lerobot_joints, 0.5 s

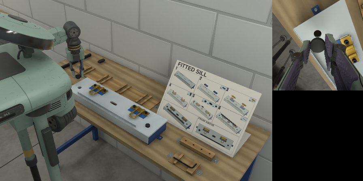R joints -111 108 66 119 62 101 -83, 484 270 148, 0 -1 -100, 93 -37 0, 27. Torso joints 618. Base. Camera -156 -898 976, 54 60 -59, 75 -67 1
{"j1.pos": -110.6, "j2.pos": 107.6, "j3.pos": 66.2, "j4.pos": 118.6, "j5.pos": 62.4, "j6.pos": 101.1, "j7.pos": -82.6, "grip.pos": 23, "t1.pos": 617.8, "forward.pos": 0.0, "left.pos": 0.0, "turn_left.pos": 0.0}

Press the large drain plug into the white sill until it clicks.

{"j1.pos": -111.1, "j2.pos": 104.3, "j3.pos": 71.8, "j4.pos": 123.3, "j5.pos": 68.4, "j6.pos": 96.8, "j7.pos": -83.4, "grip.pos": 13, "t1.pos": 617.8, "forward.pos": -0.1, "left.pos": 0.1, "turn_left.pos": 0.0}
